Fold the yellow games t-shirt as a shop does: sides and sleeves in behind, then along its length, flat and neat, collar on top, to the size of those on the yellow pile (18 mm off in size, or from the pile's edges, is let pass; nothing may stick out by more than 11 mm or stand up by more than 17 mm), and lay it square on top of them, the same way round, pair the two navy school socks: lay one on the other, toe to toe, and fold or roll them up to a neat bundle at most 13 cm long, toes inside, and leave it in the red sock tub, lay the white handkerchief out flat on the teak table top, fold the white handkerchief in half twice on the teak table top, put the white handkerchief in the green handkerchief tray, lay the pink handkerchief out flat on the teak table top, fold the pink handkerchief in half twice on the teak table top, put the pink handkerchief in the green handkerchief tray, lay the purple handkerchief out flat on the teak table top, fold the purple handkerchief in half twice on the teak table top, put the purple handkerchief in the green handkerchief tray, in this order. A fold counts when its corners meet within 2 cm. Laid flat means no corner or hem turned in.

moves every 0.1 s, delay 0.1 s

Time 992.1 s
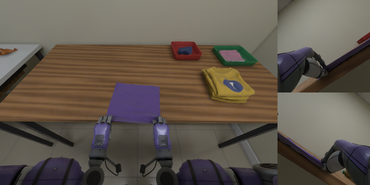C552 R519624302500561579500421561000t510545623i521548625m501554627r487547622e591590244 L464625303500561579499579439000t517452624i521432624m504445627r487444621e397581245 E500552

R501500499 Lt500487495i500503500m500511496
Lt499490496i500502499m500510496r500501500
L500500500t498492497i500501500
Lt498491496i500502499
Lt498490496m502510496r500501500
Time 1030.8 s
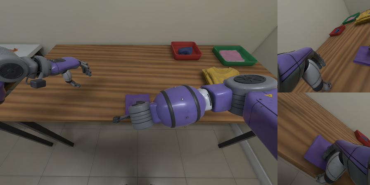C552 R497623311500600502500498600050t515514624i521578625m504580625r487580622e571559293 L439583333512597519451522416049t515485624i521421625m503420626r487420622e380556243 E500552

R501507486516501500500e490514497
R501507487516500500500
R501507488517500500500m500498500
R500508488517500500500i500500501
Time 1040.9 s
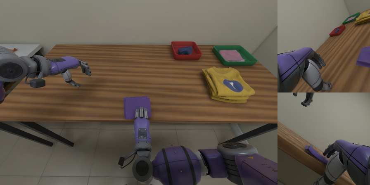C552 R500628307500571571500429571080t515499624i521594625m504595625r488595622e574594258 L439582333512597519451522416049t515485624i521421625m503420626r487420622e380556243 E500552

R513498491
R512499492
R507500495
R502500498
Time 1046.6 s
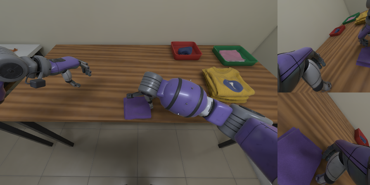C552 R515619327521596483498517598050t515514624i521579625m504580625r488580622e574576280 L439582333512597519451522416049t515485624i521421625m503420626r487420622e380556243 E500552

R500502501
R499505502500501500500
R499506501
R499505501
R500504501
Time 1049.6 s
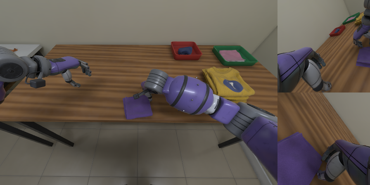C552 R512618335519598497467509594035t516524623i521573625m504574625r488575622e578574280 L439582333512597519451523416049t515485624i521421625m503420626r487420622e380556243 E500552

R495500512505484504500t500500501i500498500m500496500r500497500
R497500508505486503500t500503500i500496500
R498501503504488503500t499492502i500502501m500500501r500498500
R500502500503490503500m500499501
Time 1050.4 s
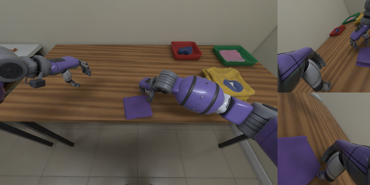C552 R509619340510599512437497578031t515524624i521570625m504570626r488571622e585571278 L439582333512597519451523416049t515485624i521421625m503420626r487420622e380556243 E500552

R500502499501496501500t500501500i500499500m500499499
R500501500t500504499i500498500m500498499
Rt500498500i501500500m499500500
hold
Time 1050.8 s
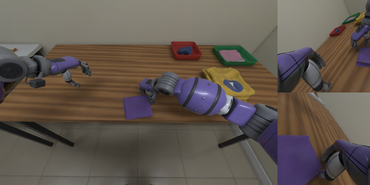C552 R510620340508599514434495575027t515527624i521568625m504568625r488570622e586571277 L439582333512597519451522416049t515485624i521421625m503420626r487420622e380556243 E500552

Rt500497501
Ri500501500
R499503501499498499500
R499505502499497499500
R499506501
R500506500
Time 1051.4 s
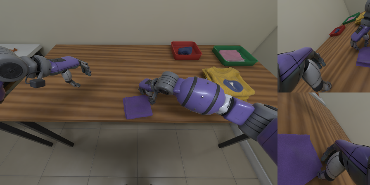C552 R509621341509599513432496573029t515524625i521569625m504569625r488570622e586571278 L439582333511597519451522416049t515485624i521421625m503420626r487420622e380556243 E500552

R500505500
R500503500
R500502500
R500503500t500502500i500498500m500499500r500498500
Rt500506499r500495500
Rt501517496i499493499m501496499
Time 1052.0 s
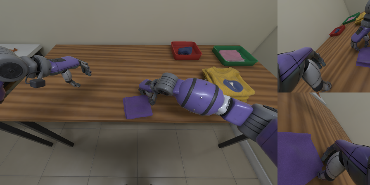C552 R509623341509599513432496573030t515524625i521569625m504569625r488569622e586572277 L439582333512597519451523416049t515485624i521421625m503420626r487420622e380556243 E500552

Rt503530490i499486496m501492498r500496500
Rt505537483i499479493m501488496r500497500
R499501500501499500500t504526487m500490497r500497500
Rt502512495i500489497m500495499r500496500
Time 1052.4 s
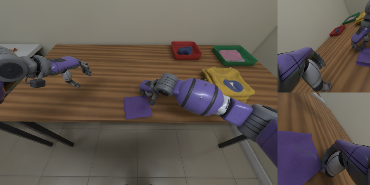C552 R509623341509599513432496573000t516547618i520559623m505560623r488564622e586572277 L439582333512597519451522416049t515485624i521421625m503420626r487420622e380556243 E500552

Rt501502500i500492497m500500501r500496500
R500500500500500501500t500500501i500492498r500496500
Rt500498502i499493498m500501501r500497500
Rt500495503i499496499m500502501
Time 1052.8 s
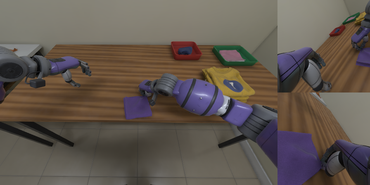C552 R509623341508599514431495572000t516550618i521560624m505556622r488559622e586572277 L439582333512597519451522416049t515485624i521421625m503420626r487420622e380556243 E500552

Rt500494504i500498500m500502502r500498500
Rt500492504i500500501
Rt500493503i500501501m500501501
Ri500500501r500498500
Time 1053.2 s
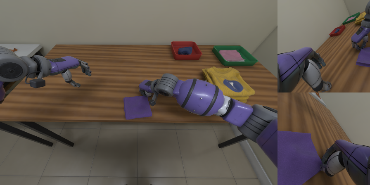C552 R509623341508599514431495572000t515544622i521558624m504559624r488557622e586572277 L439582333512597519451522416049t515485624i521421625m503420626r487420622e380556243 E500552

Rm500499500
hold
Rt500496501
R497500503t500495502i500501500m500501501r500501500
R494497506t500493502i500502500m500502501r499505500
R494496507t500489501i500506500m500506500r500509500
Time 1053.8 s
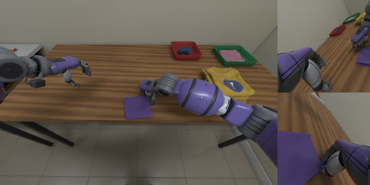C552 R509623341508599514431495572003t515540623i521559625m504558625r488555622e585572277 L439582333511597519451522416049t515485624i521421625m503420626r487420622e380556243 E500552

R496496505t500495500i500502500m500502500r500506500
R497495503t500492500i500506500m500506500r500508500
R497494502t500497500i500502500m500502500r500503500
R498492502t500493500i500507500m500508500r500507500
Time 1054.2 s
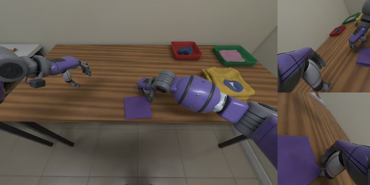C552 R507621343508599514431495572017t515531624i521563625m504563625r488563622e583571279 L439582333511597519451522416049t515485624i521421625m503420626r487420622e380556243 E500552

R498490502t500498500i500502500m500502500r500502500
R499489501t500494500i500506500m500506500r500506500
R500490500
R501494500
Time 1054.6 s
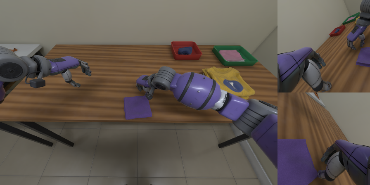C552 R506617344508599514431495572028t515525624i521568625m504568625r488569622e583570280 L439582333512597519451522416049t515485624i521421625m503420626r487420622e380556243 E500552

hold
hold
hold
R499498495500502500500m500501500r500501500
R498496489499505501500t500498500i500501500m500502500
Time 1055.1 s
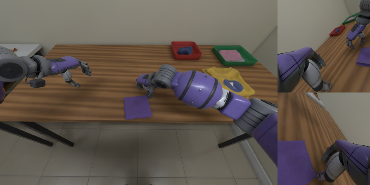C552 R506615344508599514431495572035t515522624i521572625m504572625r488572622e583569281 L439582333512597519451522416049t515485624i521421625m503420626r487420622e380556243 E500552

R498495484498508501500
R498496483498509501500t500498500i500502500m500502500r500502500
R496496480498510501500e500504496
R496496477498511502500t501498500i500502500m500502500r500503500e499506496
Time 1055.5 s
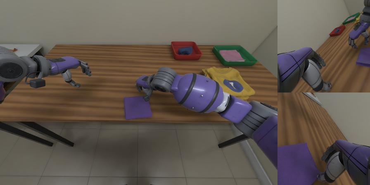C552 R505614338508599512439495579038t514520624i521573625m504574625r488573622e584571279 L439582333512597519451522416049t515485624i521421625m503420626r487420622e380556243 E500552

R495497475499512502500i500502500e498509494
R496500473499513502500t500497500i500503500m500502500r500502500
R495501470503513504500
R495504469506513506500t500497500i500502500m500502500r500502500
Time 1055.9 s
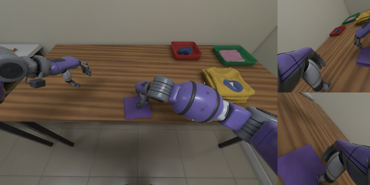C552 R503613327506599509454495589042t515518624i521576625m504576625r488576622e583575276 L439582333512597519451523416049t515485624i521421625m503420626r487420622e380556243 E500552

R495506469508513506500i500502500m500502500
R494508470508513506500t500497500i500502500m500503500r500503500
R495511475509512506500t500498500e494520479
R496513482509510505500
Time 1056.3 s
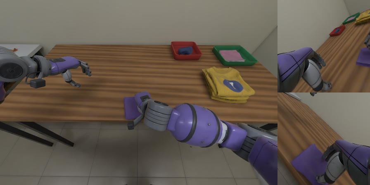C552 R501615315499598519473482595048t515515624i521578625m504578625r488579622e581585267 L439582333512597519451522416049t515485624i521421625m503420626r487420622e380556243 E500552

R497515488510508504500
R497518491510506503500
R498518495508504502500
R500515498506503501500
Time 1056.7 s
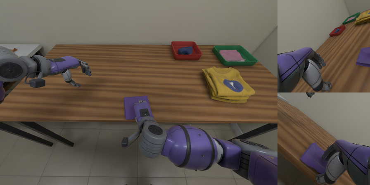C552 R499621309496594533487467593050t515514624i521579625m504580625r487580622e579591258 L439582333512597519451522416049t515485624i521421625m503420626r487420622e380556243 E500552

R500512499505502501500
R500509499504501500500
R499507498505501500500
R499504497506501501500
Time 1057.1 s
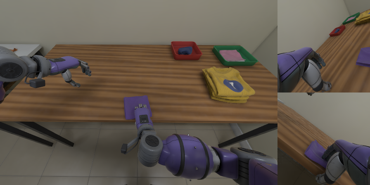C552 R499626309496592540490460591050t515514624i521579625m504580625r487580622e579594254 L439582333511597519451522416049t515485624i521421625m503420626r487420622e380556243 E500552

R500504495507502501500m500499500
R500504494508502501500
R499504493510502500500e497504493
R499505493511502500500m500498500
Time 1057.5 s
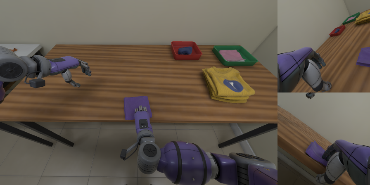C552 R499627307496587550493450586051t515514624i521580625m504581625r487580622e578595250 L439582333512597519451522416049t515485624i521421625m503420626r487420622e380556243 E500552

R500505493511502501500
R500505492511503501500m499498500
R500505493511503500500
R499505493511502500500
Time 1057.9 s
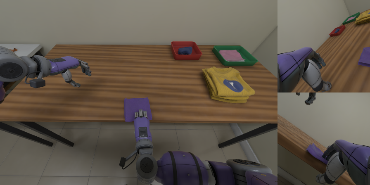C552 R499628305497577564497436577051t515514624i521580625m504580626r487580622e576598247 L439582333511597519451522416049t515485624i521421625m503420626r487420622e380556243 E500552

R499504494510502500500m500497499
R499504494509502500500
R500503495508502500500
R500503497506502500500
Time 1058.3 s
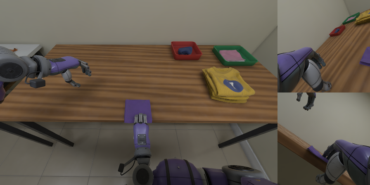C552 R498630302499566575499425566050t515514624i521580625m503579625r487580622e573600244 L439582333511597519451522416049t515485624i521421625m503420626r487420622e380556243 E500552

R500502499504501500500m501498500
Ri500498500
hold
hold
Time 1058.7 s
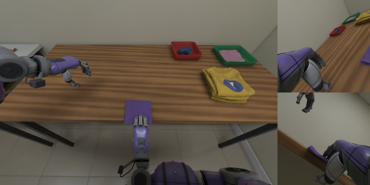C552 R499630302501561579500421561050t515514624i521580625m504579625r487580622e571601243 L439582333512597519451522416049t515485624i521421625m503420626r487420622e380556243 E500552

R500500500499500501500t500501500i500499500m500499500r500495500
R500499500t501510499i500495499m500497499r500494500e501498504
R500498500499500500500t500502500i500498500m500498500r500498500
R500497501t500504500i500495500m500495500r500495500
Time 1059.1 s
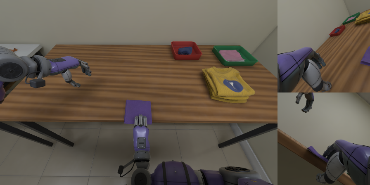C552 R498630302500562579501421562044t515519624i521578625m504578625r487576622e572600243 L439582333511597519451523416049t515485624i521421625m503420626r487420622e380556243 E500552

R500497501t500503501
R500497501t500503500i500495500m500495500r500494500
R500498501t500503500i500495500m500495500
R500498501t500504500i500495500m500495500r500494500
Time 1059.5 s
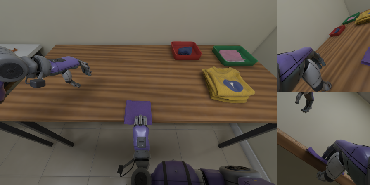C552 R498629302500562578500422562037t515522624i521573625m504573625r487571622e572600244 L439582333512597519451522416049t515485624i521421625m503420626r487420622e380556243 E500552

R500498500i500495500m500495500
R500497500t500503500i500495500m500495500r500494499
Rt499504500i500495500m500495500
R500498501i500495500m500495500r500495500
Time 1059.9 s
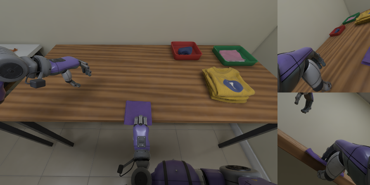C552 R498627302500562578500422562027t516525624i521568626m504568625r487565622e572600244 L439582333512597519451522416049t515485624i521421625m503420626r487420622e380556243 E500552

R500497501t500504500i500494500m500495500r500495500
Rt500504500i500494500m500495500r500495500
R500498500t500504500i500494500m500495500r500494500
R500498501t500504500i500493500m500494500r500495500
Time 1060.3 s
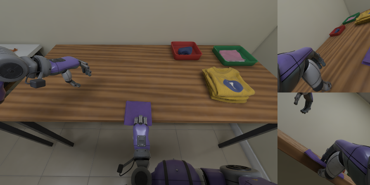C552 R498626302500562578500422562017t515530624i521562626m504562626r487559622e572600244 L439582333512597519451522416049t515485624i521421625m503420626r487420622e380556243 E500552

R501498501t500504500i500493499m500494499r500494500
R501498501t500504500i500492499m500494499r500494500
R500500501t500505500i500492499m500494499r500494500
Rt500505500m500495500r500494499
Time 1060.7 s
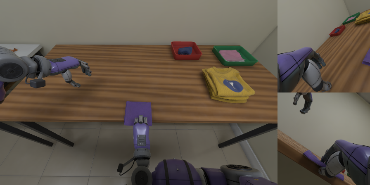C552 R499625303500562579500421562006t515534624i521556626m504556625r487553622e573600244 L439582333512597519451522416049t515485624i521421625m503420626r487420622e380556243 E500552

Rt500506500i500496499m500495500r500494499
R500502500t500508499i499498498m500494499
Rt500506499i499496499m500497499r501497499
Rt502523491i498484495m500492496r502494497
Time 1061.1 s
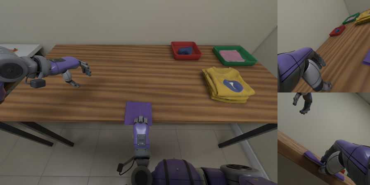C552 R498625303500562579500421562004t515536626i521555626m504554627r486551623e573600245 L439582333512597519451522416049t515485624i521421625m503420626r487420622e380556243 E500552

Rt505538481i498475489m501487493r502492496
Rt507547472i497469484m501484491r502491496
Rr502492496
hold
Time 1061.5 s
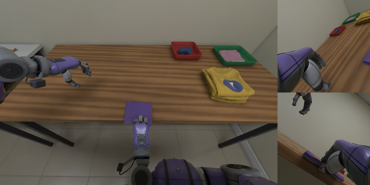C552 R498624303500561579500421561000t516539625i521554627m506553626r487549622e573600245 L439582333511597519451523416049t515485624i521421625m503420626r487420622e380556243 E500552

Ri496469484
hold
R500506499m497484492r501494497
R500504498
R501502497t505545472
R501500497i496468483
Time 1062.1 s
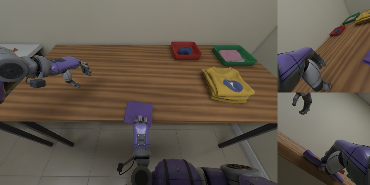C552 R499624303500561579500421561000t517539625i522554627m506553626r488547621e573600245 L439582333512597519451522416049t515485624i521421625m503420626r487420622e380556243 E500552

R501499498m500483491
R500496499
R500493500498500500500
R500489502497500500500
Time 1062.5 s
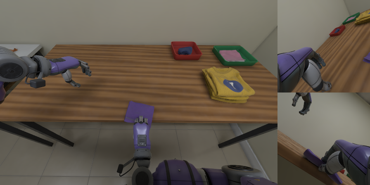C552 R499623302500562578500422562000t516539625i522554627m504552626r488545620e573599244 L439582333512597519451522416049t515485624i521421625m503420626r487420622e380556243 E500552

R500486504
R501483506498500500500
R501480507497500500500e503496509
R501479508497500500500e502496511
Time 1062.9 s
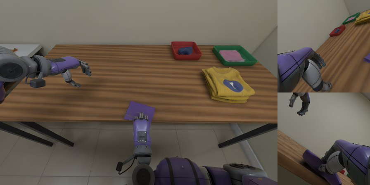C552 R499617304500565576500424565000t517539625i521554627m504552626r488544619e575599245 L439582333512597519451523416049t515485624i521421625m503420626r487420622e380556243 E500552

R501478510497500500500e501496510
R502477512496501500500e500497510
R503476514496501500500e500496512
R503475517496501500500e500495514
